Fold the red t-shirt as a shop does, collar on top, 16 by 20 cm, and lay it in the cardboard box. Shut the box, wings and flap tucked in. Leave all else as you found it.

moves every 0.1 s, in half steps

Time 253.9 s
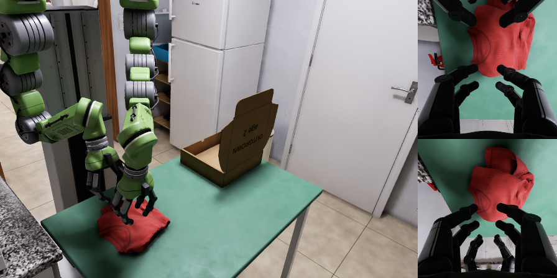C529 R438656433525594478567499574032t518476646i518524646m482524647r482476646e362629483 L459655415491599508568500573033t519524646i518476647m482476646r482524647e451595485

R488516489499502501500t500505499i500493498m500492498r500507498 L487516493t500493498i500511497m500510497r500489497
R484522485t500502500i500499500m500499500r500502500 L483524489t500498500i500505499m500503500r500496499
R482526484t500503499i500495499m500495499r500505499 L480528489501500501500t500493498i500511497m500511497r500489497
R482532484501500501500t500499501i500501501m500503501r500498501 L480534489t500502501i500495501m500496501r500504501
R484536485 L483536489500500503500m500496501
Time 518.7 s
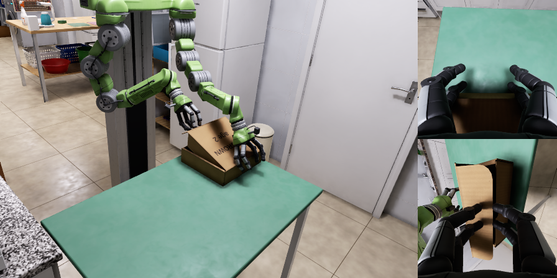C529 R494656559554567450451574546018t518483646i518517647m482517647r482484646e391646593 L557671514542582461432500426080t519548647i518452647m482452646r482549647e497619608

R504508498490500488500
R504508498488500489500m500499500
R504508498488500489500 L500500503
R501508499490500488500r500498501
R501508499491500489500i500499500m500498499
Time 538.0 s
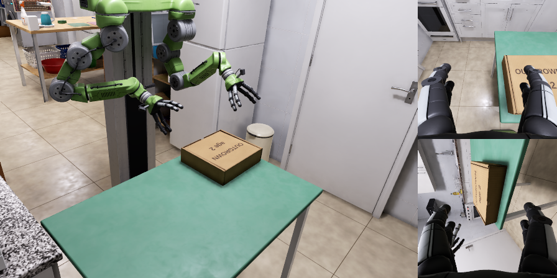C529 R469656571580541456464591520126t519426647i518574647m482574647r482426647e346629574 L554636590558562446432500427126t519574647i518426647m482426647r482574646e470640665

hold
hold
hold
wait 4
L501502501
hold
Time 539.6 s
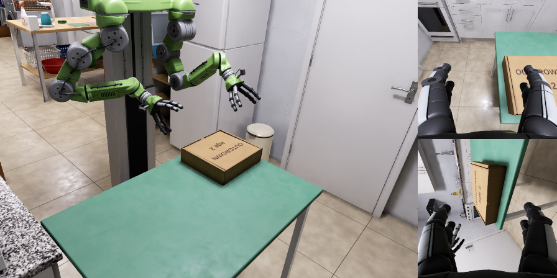C529 R469656571580541456464591520126t519426647i518574647m482574647r482426647e346629574 L555636590558561446432500427126t519574647i518426647m482426647r482574646e470640665

hold
hold
hold
hold
hold
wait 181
done
